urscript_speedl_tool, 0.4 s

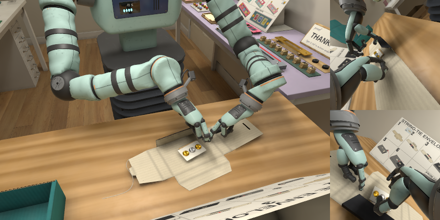R 84 457 448, 24 97 -3, 42 -13 -90, 32, tips 13 9 91, 13 70 91, 5 36 62. L 174 504 489, -2 100 -1, 88 3 48, 0, tips 28 -65 79, 24 -93 101, 5 -34 54. Base. Camera 1290, -1 63 78, 100 2 0

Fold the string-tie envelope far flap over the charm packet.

speedl(in_tool([-0.019, 0.162, 0.057, 0.93, 0.03, -0.28]), a=5) # right
rq_move(157) # right
set_thumb([0.000, 0.000, 0.000]) # right
set_index([0.000, 0.000, 0.000]) # right
set_middle([0.000, 0.000, 0.000]) # right
speedl(in_tool([-0.002, 0.000, 0.002, 0.00, 0.00, 0.00]), a=5) # left
rq_move(255) # left
set_thumb([0.000, 0.000, 0.000]) # left
set_index([-0.001, 0.003, 0.001]) # left
set_middle([0.000, 0.000, 0.000]) # left
set_base([0.000, 0.000, 0.000])
